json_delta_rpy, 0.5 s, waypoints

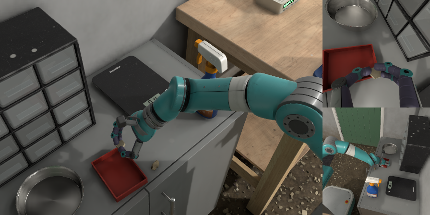R 289 -558 50, 57 -39 -72, -32 -92 24, 10, tips 0 -16 109, 10 3 107, -10 14 110. Camera 533 -153 764, -44 -45 -77, -73 68 2

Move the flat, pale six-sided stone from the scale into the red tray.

{"arm": {"position": {"x": 23.0, "y": 30.5, "z": -16.0}, "rotation": {"roll": 0.9, "pitch": -0.2, "yaw": 5.9}, "grip": 0.00, "thumb": {"thumb_x": 0.0, "thumb_y": 3.5, "thumb_z": -2.0}, "index": {"index_x": 0.0, "index_y": 1.3, "index_z": 0.9}, "middle": {"middle_x": 0.0, "middle_y": -5.5, "middle_z": -2.0}}}
